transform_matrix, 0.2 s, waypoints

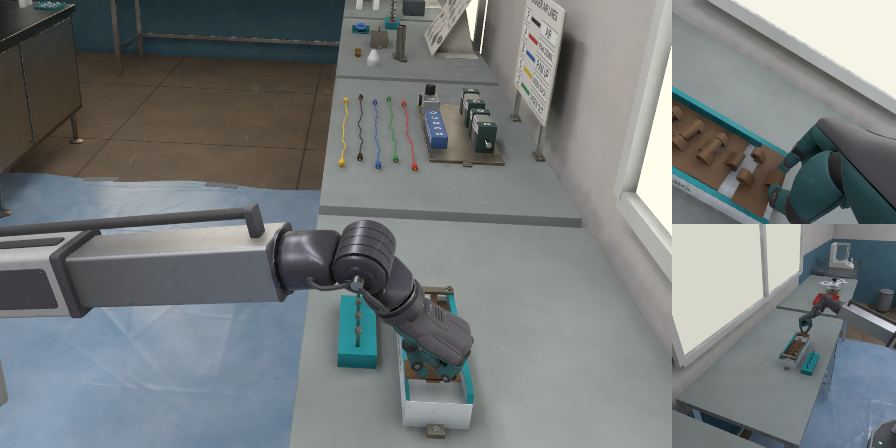R 315 -779 968, 15 11 -98, 45 -89 -4, 0, tips 15 34 121, 16 62 122, 7 32 71, -8 28 65, -17 31 57. Base. Camera -461 -1048 1583, 78 44 -44, 50 -86 4
matrix: 0.882 0.446 0.152 0.315 0.432 -0.894 0.115 -0.779 0.187 -0.035 -0.982 0.968; gripper: 0.000; thumb: 0.015 0.034 0.121; index: 0.016 0.062 0.122; middle: 0.007 0.032 0.071; ring: -0.008 0.028 0.065; little: -0.017 0.031 0.057
base: 0.000 0.000 0.000

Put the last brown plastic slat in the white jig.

matrix: 0.883 0.452 0.125 0.319 0.442 -0.891 0.105 -0.783 0.158 -0.037 -0.987 0.958; thumb: 0.017 0.047 0.116; index: 0.018 0.050 0.119; ring: -0.008 0.028 0.064
